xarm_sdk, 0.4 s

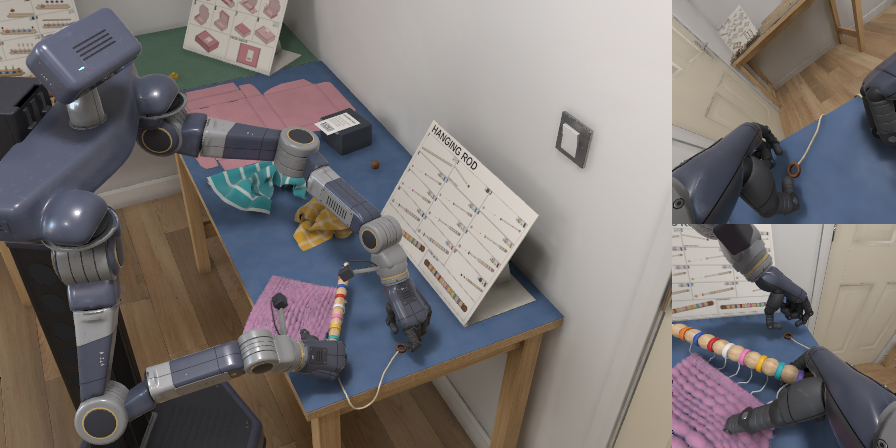R 486 -94 788, 1 59 -81, 100 3 4, 31, tips 60 -13 115, 19 33 102, 5 33 87, -10 37 59, -15 24 69. L 633 -57 807, 0 0 -100, -60 80 0, 20, tips 17 -22 107, 17 -71 108, 6 -44 74, -10 -40 66, -21 -39 60. Base. Camera 642 -1079 1953, -11 77 -63, 99 12 -2
right.set_servo_cartesian([485.7, -93.7, 788.4, 177.2, -35.8, 93.6])
right.set_gripper_position(273)
right.move_thumb(59.8, -13.0, 115.2)
right.move_index(19.5, 32.5, 102.1)
right.move_middle(5.2, 33.1, 87.0)
right.move_ring(-9.9, 36.9, 59.2)
right.move_little(-14.8, 23.9, 68.9)
left.set_servo_cartesian([633.2, -56.7, 807.1, -179.9, -0.1, -142.8])
left.set_gripper_position(175)
left.move_thumb(16.7, -22.5, 106.7)
left.move_index(17.1, -70.9, 108.1)
left.move_middle(6.0, -43.6, 74.4)
left.move_ring(-9.7, -40.1, 65.9)
left.move_little(-21.3, -39.2, 59.8)
base.move(0.0, 0.0, 0.0)

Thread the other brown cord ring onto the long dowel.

right.set_servo_cartesian([485.7, -93.8, 788.6, 177.1, -35.9, 93.8])
right.set_gripper_position(272)
right.move_thumb(59.6, -13.1, 115.9)
right.move_index(19.4, 32.0, 101.6)
right.move_middle(5.2, 33.1, 87.7)
right.move_ring(-10.8, 40.6, 57.1)
right.move_little(-12.5, 24.2, 68.0)
left.set_servo_cartesian([632.2, -57.9, 807.2, -179.9, -0.1, -142.8])
left.set_gripper_position(173)
left.move_thumb(16.2, -22.1, 106.2)
left.move_index(17.1, -71.0, 108.1)
left.move_middle(6.0, -43.6, 74.7)
left.move_little(-21.1, -39.3, 59.7)
base.move(0.2, 0.1, 0.0)
